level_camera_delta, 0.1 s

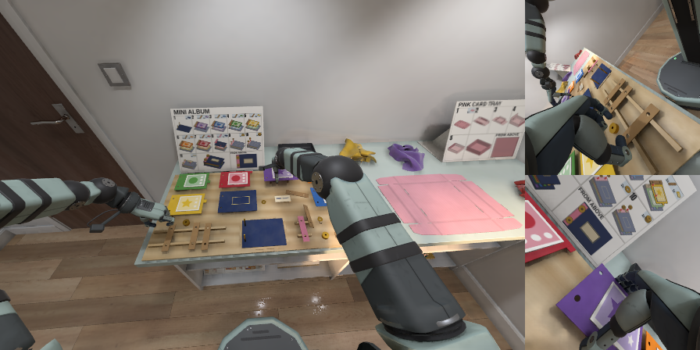R 60 566 577, -1 100 1, -7 -1 100, 81, tips 13 -16 100, 18 94 101, 3 91 105, -11 92 101. L -337 540 295, 0 100 -1, -100 0 -7, 21, tips 14 -16 90, 14 -62 91, 5 -37 63, -8 -33 55. Base. Camera 616, 0 71 71, 100 0 0

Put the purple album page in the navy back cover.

R494476478t498504501i500495502m500496501r500497501 L500500500500500500501t500501500i500501500m500500500r500500500 B500500500
